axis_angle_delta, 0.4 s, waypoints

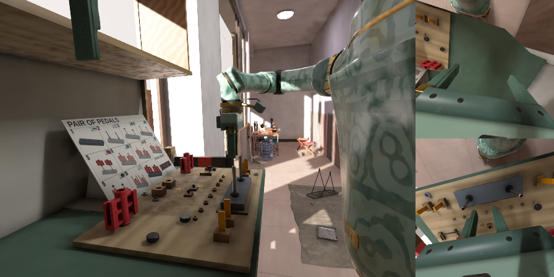R 387 -267 942, 0 1 -100, 4 100 1, 32. L 460 268 1141, 0 0 -100, 0 100 0, 110. Base. Camera 299 397 1078, 24 -96 -13, -97 -24 -5

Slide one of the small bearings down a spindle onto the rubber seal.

right position: -5.1 -15.8 -1.2; rotation: -1.00 0.05 0.07 0.6
left position: 0.0 0.0 0.0; rotation: 0.67 -0.74 0.12 0.1
base: 0.0 0.0 0.0
